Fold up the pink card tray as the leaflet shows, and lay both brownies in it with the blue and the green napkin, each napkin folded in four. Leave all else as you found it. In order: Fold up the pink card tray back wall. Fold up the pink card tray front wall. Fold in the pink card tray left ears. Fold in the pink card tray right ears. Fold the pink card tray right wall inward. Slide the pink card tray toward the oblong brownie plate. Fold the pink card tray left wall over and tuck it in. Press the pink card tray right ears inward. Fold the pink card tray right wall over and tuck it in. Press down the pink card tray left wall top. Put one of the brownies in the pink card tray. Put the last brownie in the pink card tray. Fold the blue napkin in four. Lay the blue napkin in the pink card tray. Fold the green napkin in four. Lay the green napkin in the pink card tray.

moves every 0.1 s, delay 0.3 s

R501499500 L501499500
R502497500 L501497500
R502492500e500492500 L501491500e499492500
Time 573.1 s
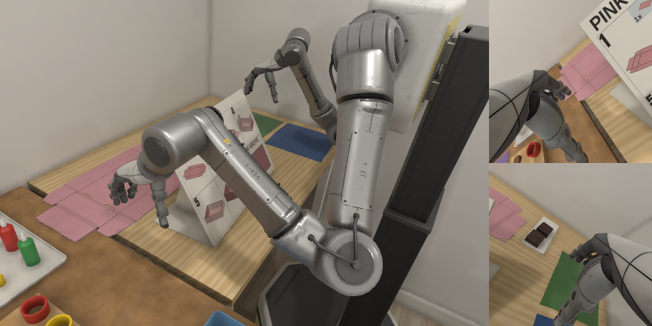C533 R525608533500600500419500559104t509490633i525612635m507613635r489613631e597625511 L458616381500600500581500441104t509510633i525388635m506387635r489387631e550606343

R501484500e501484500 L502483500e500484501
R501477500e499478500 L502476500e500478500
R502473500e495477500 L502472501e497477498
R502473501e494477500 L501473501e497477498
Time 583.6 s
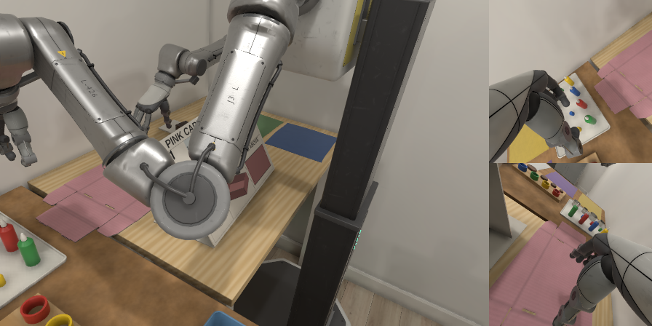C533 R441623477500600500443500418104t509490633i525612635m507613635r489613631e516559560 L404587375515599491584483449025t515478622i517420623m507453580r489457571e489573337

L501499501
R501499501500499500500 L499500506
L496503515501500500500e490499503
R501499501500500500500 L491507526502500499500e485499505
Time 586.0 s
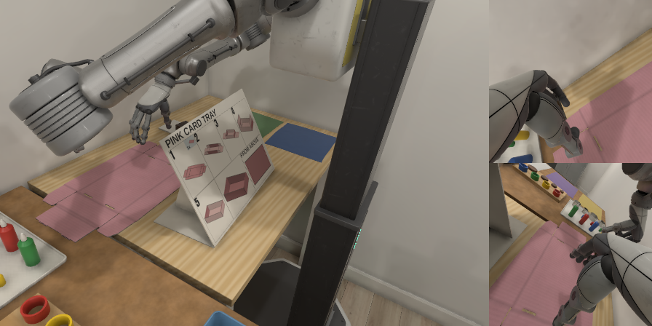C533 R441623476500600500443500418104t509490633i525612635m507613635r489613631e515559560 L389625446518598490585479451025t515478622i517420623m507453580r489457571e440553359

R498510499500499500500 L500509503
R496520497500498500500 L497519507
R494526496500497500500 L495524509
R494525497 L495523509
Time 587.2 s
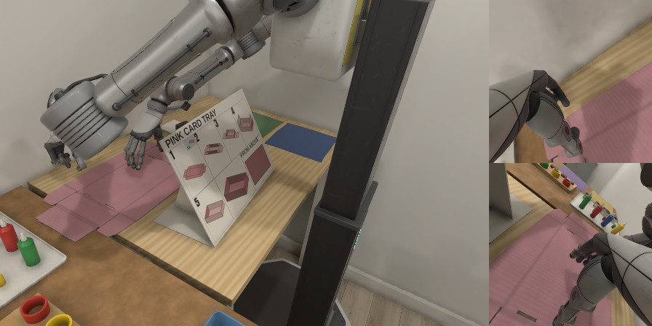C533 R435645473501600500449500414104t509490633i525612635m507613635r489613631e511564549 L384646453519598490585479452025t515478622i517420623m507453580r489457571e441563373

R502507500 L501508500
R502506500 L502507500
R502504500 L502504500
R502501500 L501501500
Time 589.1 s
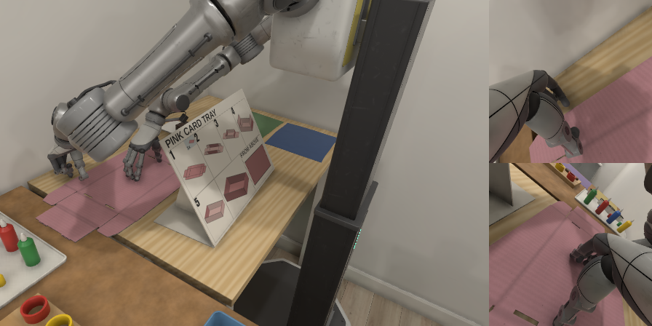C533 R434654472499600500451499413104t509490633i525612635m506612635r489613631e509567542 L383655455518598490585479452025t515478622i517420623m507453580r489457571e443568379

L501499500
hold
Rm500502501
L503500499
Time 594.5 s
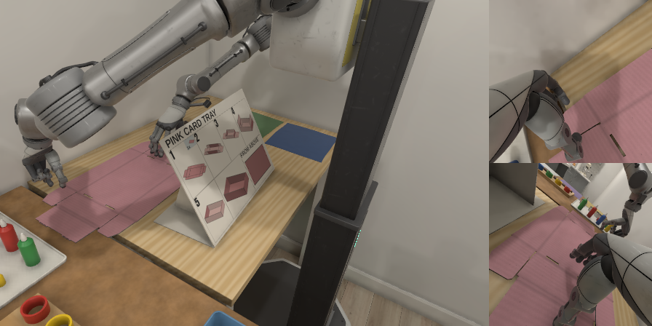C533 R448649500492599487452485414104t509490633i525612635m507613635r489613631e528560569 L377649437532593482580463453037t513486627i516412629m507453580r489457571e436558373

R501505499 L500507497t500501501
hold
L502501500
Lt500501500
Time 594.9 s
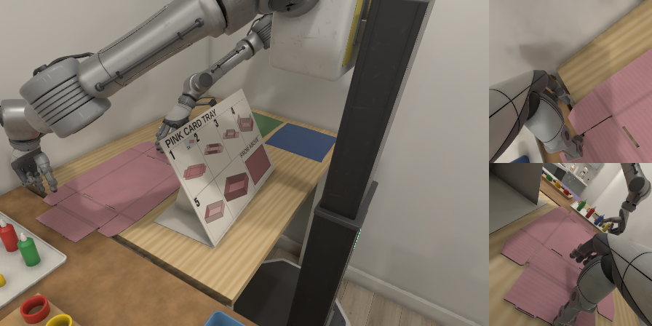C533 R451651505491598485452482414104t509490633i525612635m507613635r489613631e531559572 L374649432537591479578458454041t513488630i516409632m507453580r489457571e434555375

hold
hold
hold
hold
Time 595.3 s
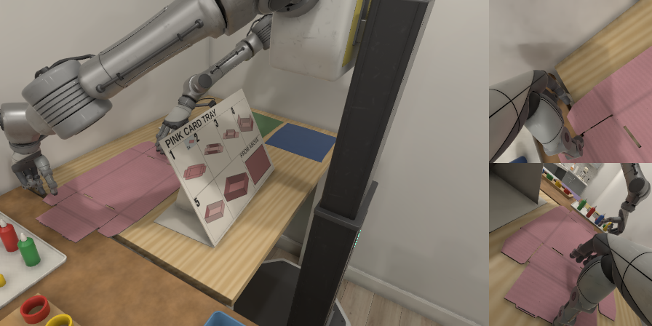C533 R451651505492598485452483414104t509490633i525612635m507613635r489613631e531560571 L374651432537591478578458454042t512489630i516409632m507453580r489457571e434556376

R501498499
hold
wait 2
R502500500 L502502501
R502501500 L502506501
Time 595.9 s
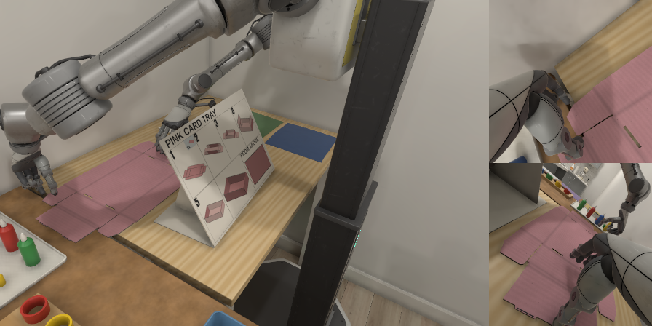C533 R451651505492598485452483414104t509490633i525612635m507613635r489613631e530560571 L374651432537591478578458454042t512489630i516409632m507453580r489457571e434556376

R501501500 L502507501
R501501500 L502505501
L502505500
L502505500
L502503500
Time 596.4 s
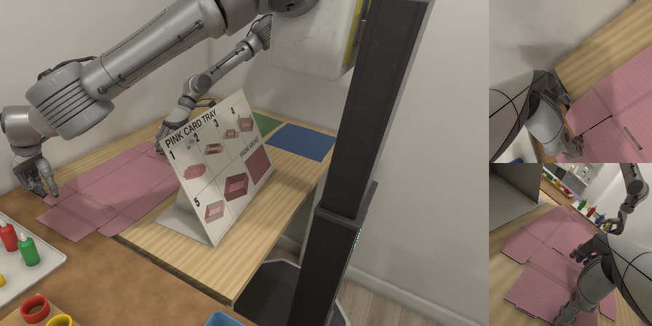C533 R451652505492598485452483414104t509490633i525612635m507613635r489613631e530560571 L374653432537591478578457454042t512489630i516409632m507453580r489457571e434557377

hold
hold
hold
hold
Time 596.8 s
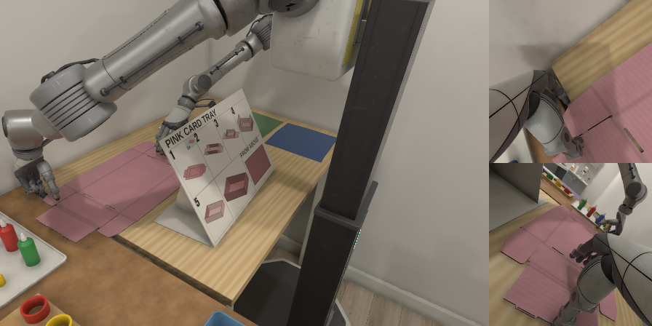C533 R450652505492599485452483414104t509490633i525612635m507613635r489613631e530560571 L374655432537591478578458454042t512489630i516409632m507453580r489457571e435558379

hold
L502498501
Li501500499
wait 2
L504498499
L507498498
Rt500501500 L508498497i500500501
L508499496
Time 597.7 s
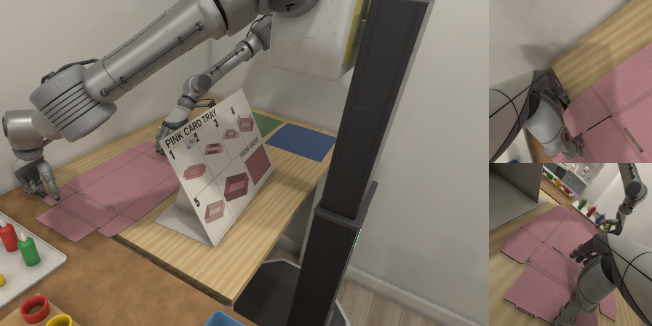C533 R450652505492599485452483414104t509490633i525612635m507613635r489613631e530560571 L374655432537591479578458454042t512489630i516409631m507453580r489457571e435558378

L508498497
L508496497
L506494498
L503492499i501501500
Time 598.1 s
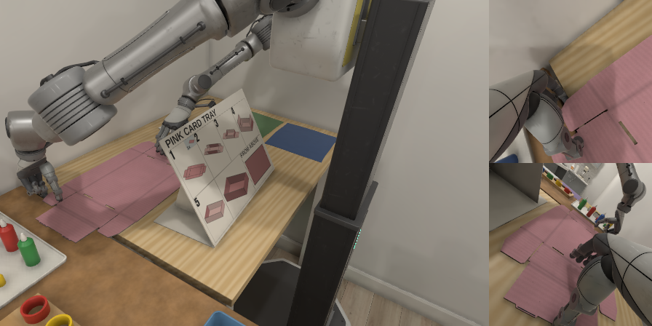C533 R451652505492599485452483414104t509490633i525612635m507613635r489613631e530560571 L377655431536591479578458454043t512489630i516408632m507453580r489457571e436558375

L502491500
L502491500
Rt500502500 L502492500i500501500
L502492500
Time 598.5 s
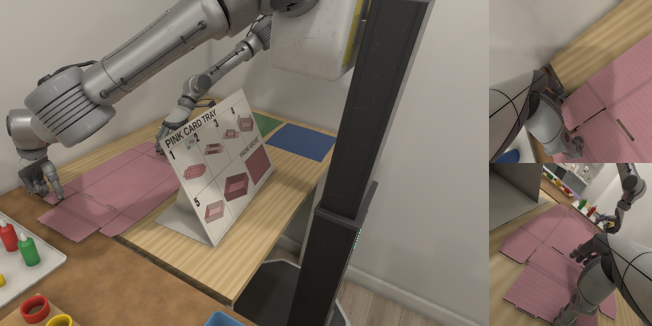C533 R451652505492599485452483414104t509490633i525612635m507613635r489613631e530560571 L378653430536591478578458454043t512489630i516408632m507453580r489457571e436557372

Rt500502500 L502494500i500502500
Rt500503501
Rt500503501 Li499500500
Li500499500
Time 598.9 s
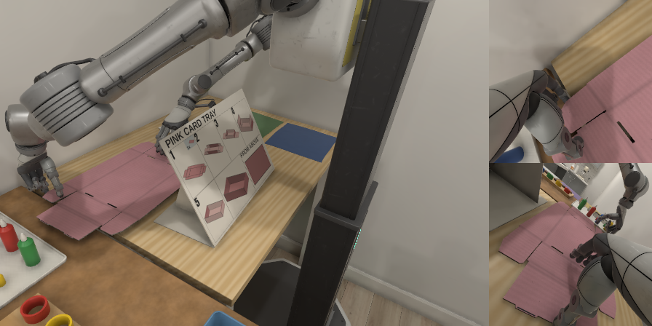C533 R451652505492599485452483414104t509491633i525612635m507613635r489613631e530560571 L379650430536591479578458454042t512489630i517409632m507453580r489457571e436556371

L501499501i500499500
R500498498 L498502502
R499496497 L497506502
R499498498 L498509502
R501500499t500499500 L501510501
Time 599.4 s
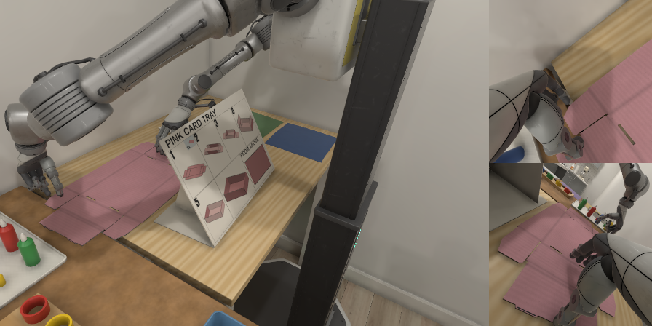C533 R451652505492599485452483414104t509492633i525612635m507613635r489613631e530560571 L379650430537591478578458454042t512489630i516409632m507453580r489457571e436556371

R502501499t500497500 L502510500
R502502499t500497499 L503509499
Rt500497499 L506506498
Rt500497499 L509502497
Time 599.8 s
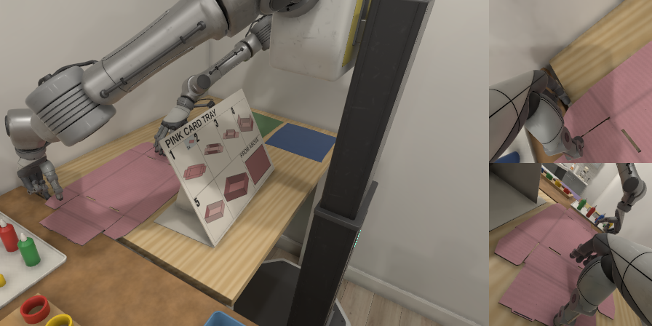C533 R450652504492599485452483414103t509493633i525612635m507613635r489613631e530560570 L377654431537590478578457454042t512489630i516409632m507453580r489457571e436558374

L510499496
L510498497
Rt500497499 L507499498
hold
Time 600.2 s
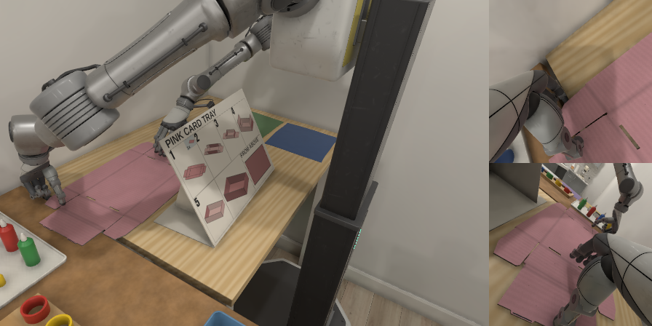C533 R449652504492599486452483414104t509491633i525612635m507613635r489613631e529560570 L379657429536591479578458454042t512489630i516409632m507453580r489457571e437559373

hold
Rt500498499
Rt500500499 Lt501498498i501502498
Rt500502500 Lt500497500i501504500
Rt500503501 L502500501t500490499i501510499m500500498r500499498
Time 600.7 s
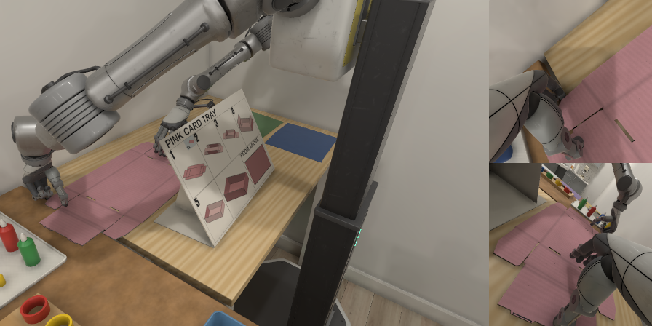C533 R449652504492599486452483414104t509491633i525612635m507613635r489613631e529560570 L381657428537591479578458454043t512489630i516408632m507453580r489457571e438559371

Lt501482497i502519497m500500496r500500497
L501501500t502474493i504526493r500500497
Lt501482495i503518495m500500497r500500497
L502499501t499489497m500500497r500500497
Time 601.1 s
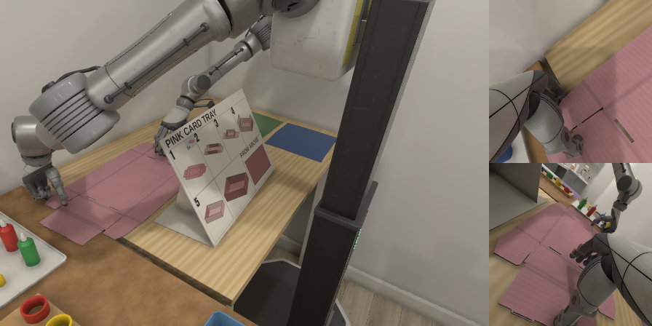C533 R450652504492599486452484414104t509491632i525612635m507613635r489613631e529560570 L381657428537591479578458454036t513485630i516413631m507453579r489456571e438559371

Lt499495499i501502501m500500497r500500497
L502498501t499497499i500501501m500500499r500500499
Lt500500499i500501500m500500502r500500502
Lt499502501i500501499
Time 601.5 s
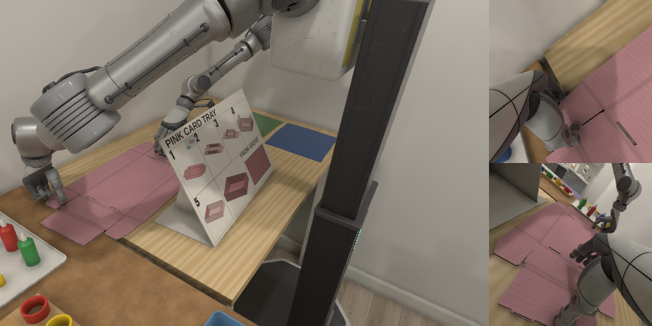C533 R450652504492599486452484414104t509492633i525612635m507613635r489613631e529560570 L381657428537590479578457454014t516471627i518429627m507453575r489456567e438560372

L501498501t500501502i501500499
Lt500501503
Li500499499
Lt499503503i500497499
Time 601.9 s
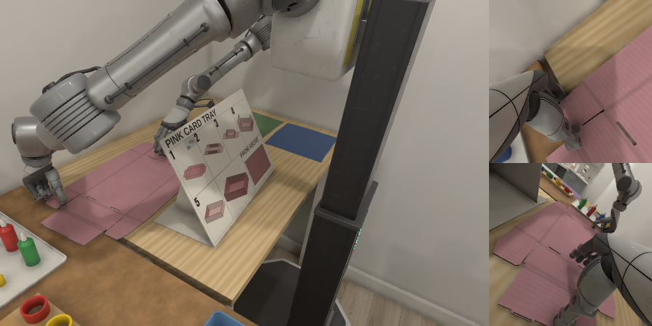C533 R450652504492599486452484414104t509492633i525612635m507613635r489613631e529560570 L381657428537590479578457454016t515473627i517428628m507453575r489456567e438560371

Lt499503501
Lt499504500
Li500498500
Lt500499501
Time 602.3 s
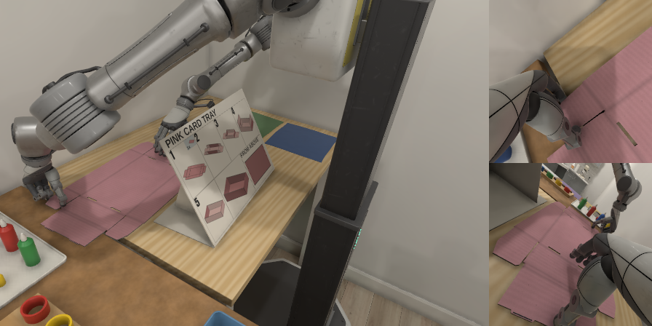C533 R450652504492599486452484414104t509492633i525612635m507613635r489613631e529560570 L381657428537590478578457454018t515474631i517426627m507453576r489456568e438560371

Lt501496500
Lt501496499
Lt501498498i501500500
hold
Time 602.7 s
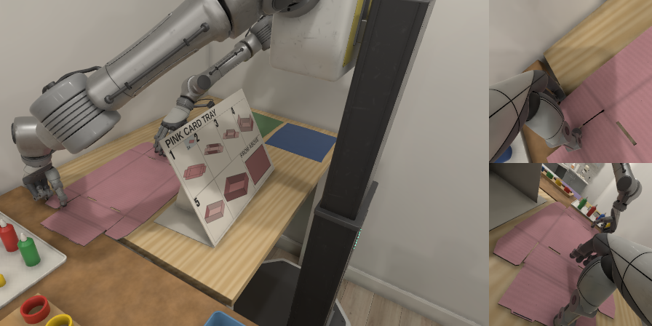C533 R450652504492599486452484414104t509492633i525612635m507613635r489613631e529560570 L381657428537591479578458454022t514477631i517424626m507453576r489456568e438560371

Lt501499498
L502497501t501497497
L502494501t500498499i500501500
L501492501t500500501
L501492501t500500501e496494500
L502492501t500501499i501502500
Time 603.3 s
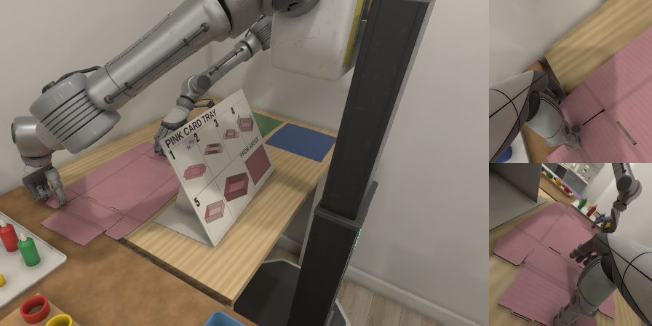C533 R450652504492599486452484414104t509492633i525612635m507613635r489613631e529560570 L381657428537591479578458454018t515473628i517424627m507453576r489456568e438559371

L502492500t500502499
L501494500t500502498
L501496500t500501500i500501500
Lt500499500
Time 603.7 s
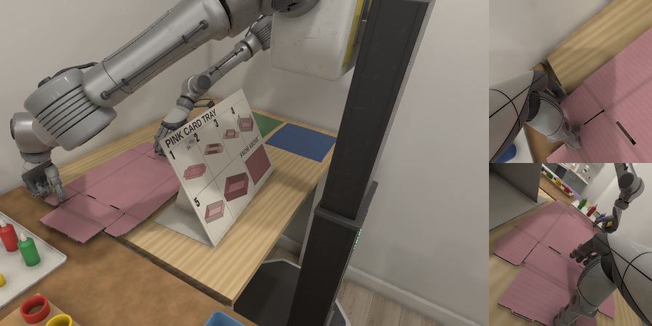C533 R450652504492599486452484414104t509492633i525612635m507613635r489613631e529560570 L381654428536591478578458454018t515473628i518424627m507453576r489456568e437557370

Lt500499500i499500500
Lt501496498
Lt500499498
Lt501499498
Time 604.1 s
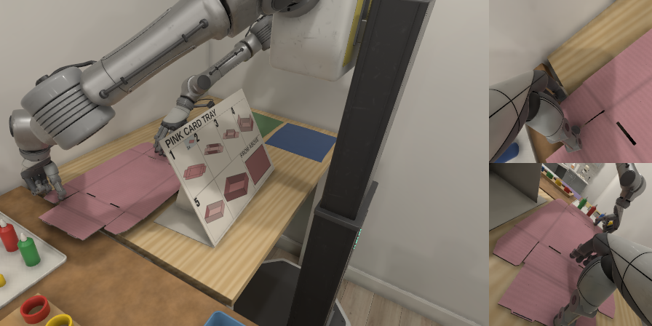C533 R450652504492599486452484414104t509492633i525612635m507613635r489613631e529560570 L381653428537591478578458454019t515474627i518426627m507453576r489456568e437557369

hold
L502499502t500500498
L503498508500498499500
L504498514499496498500t499503500
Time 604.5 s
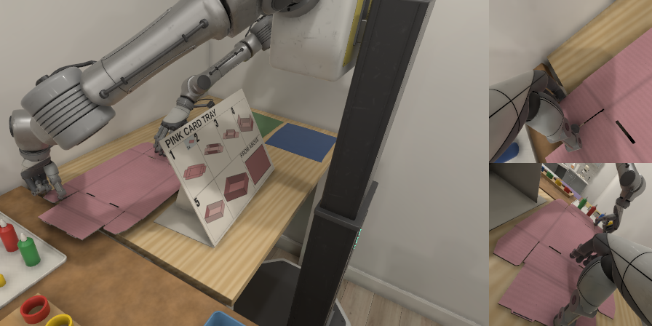C533 R450652504492599486452484414104t509492633i525612635m507613635r489613631e529560570 L381653428537591478578458454018t516473625i517425627m507453576r489456568e437557369

L505498518499496498500t499506500
L506498518499496499500t500498500
L506498517
L507498517499499500500t501492498
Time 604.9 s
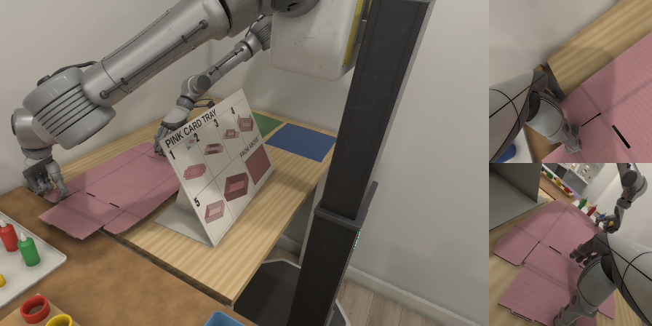C533 R450652504492599486452484414104t509492633i525612635m507613635r489613631e529560570 L382653431539590479579456456018t516473624i517425627m507453576r489456568e437557371

L508499517t501494497
L508499517t501495497
L508499517t501497497i501500500
L509498517t501498498
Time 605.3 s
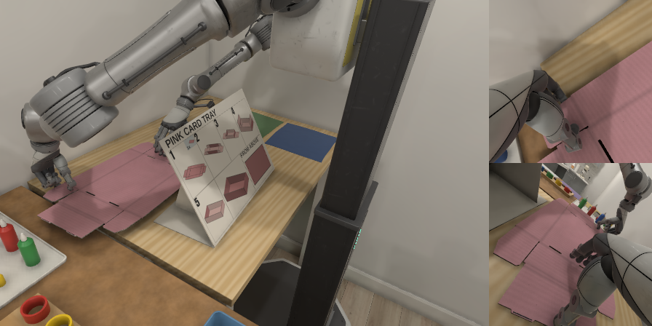C533 R450652504492599486452484414104t509492633i525612635m507613635r489613631e529560570 L384652438540589480580455460016t516471624i517425627m507453576r489456568e436559376

L508498517t501498498
L507499515
L505499510
hold
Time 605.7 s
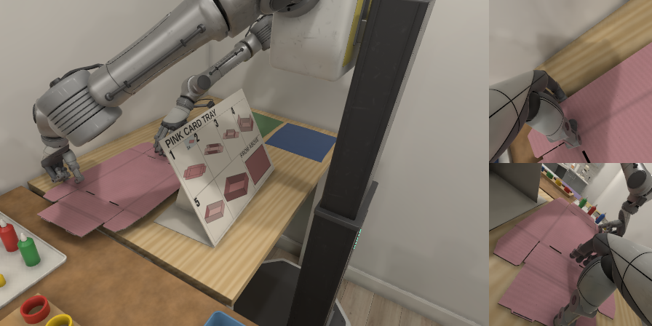C533 R450652504492599486452484414104t509492633i525612635m507613635r489613631e529560570 L387652445541589480580455460011t517466620i518425627m507453576r489456568e436561379

Li499500499
hold
hold
hold
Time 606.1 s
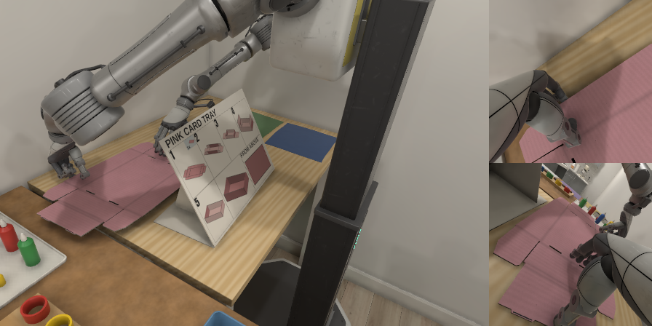C533 R450652504492599486452484414104t509492633i525612635m507613635r489613631e529560570 L389652449540589479580455460010t517465618i518425627m507453576r489456568e436562382

hold
L500499499i500500501
hold
hold
Li501501500
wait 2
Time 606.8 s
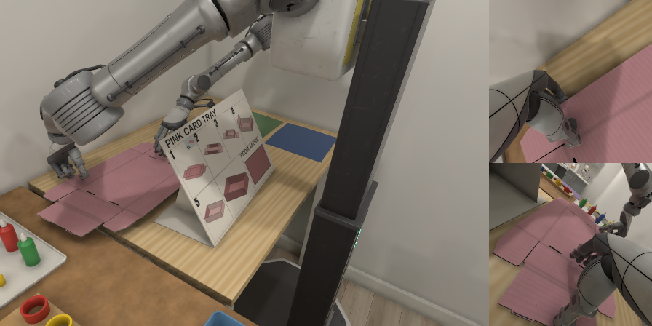C533 R450652504492599486452484414104t509492633i525612635m507613635r489613631e529560570 L389652449541589479580455460010t517465618i517424627m507453576r489456568e436562382

Li500501499
hold
R502498500
R502491500 Li500501500
R500484495
R494486481501499499500t500499500
R488493468503499498500t500497500
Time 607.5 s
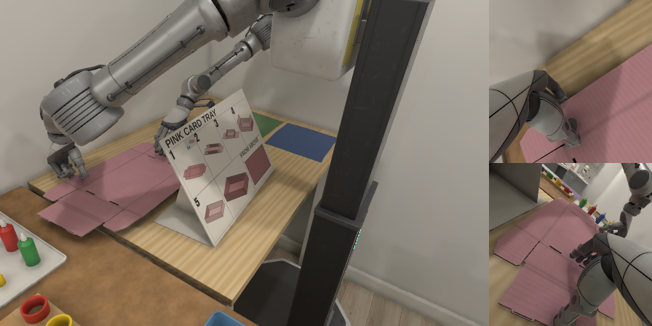C533 R450651504492599486452484414103t509493633i525612635m507613635r489613631e529560570 L389653449541589479580455460010t517465618i518425626m507453576r489456568e436562381

R485497462505499498500
R485497462505499498500t500498500 Li499500500
R485496462504499499500
R485496463504499499500
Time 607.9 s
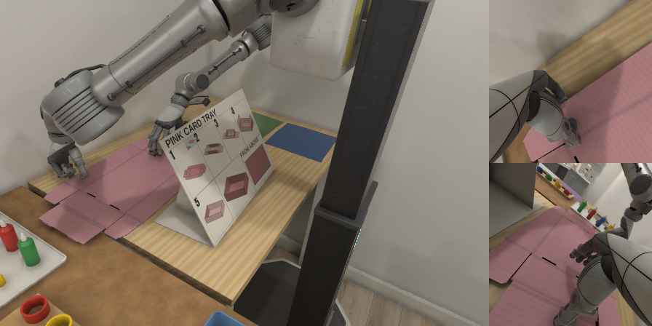C533 R447647497494599487452486413104t509492633i525612635m507613635r489613631e525560568 L389652449540589479580455460009t517465618i518426627m507453576r489456568e436562381

R486497463504499499500 Li500499500
R485497463504499498500
R485497463504499498500e472496464
R487498467504499499500
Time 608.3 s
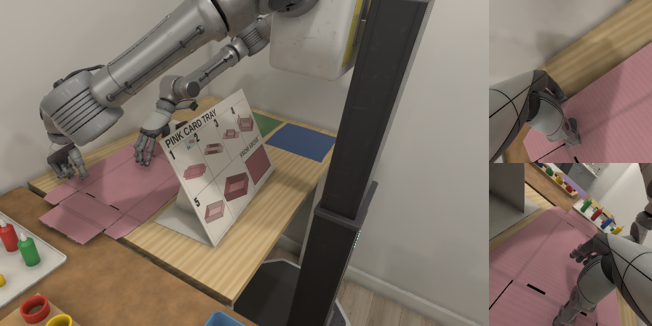C533 R439646480497600494453494412104t509490633i525612635m507613635r489613631e516563556 L389652449540589479580455460010t517465618i517426627m507453576r489456568e436562381

R493506481 Li501500500
R499512494
R502511501 L503498501
R502507502 L504498501
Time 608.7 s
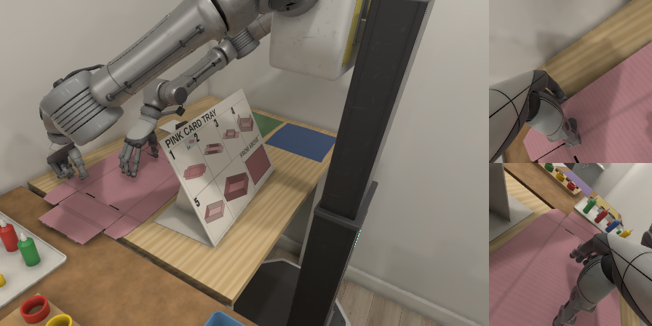C533 R432646466500600500455500411104t509490633i525612635m507613635r489613631e505562542 L389653449541589480580455460010t517465618i517425627m507453576r489456568e437562382

R502506501 L504499500
R502506500 L503499499
R502506500 L503499499i500501500
R502507500 L503498500
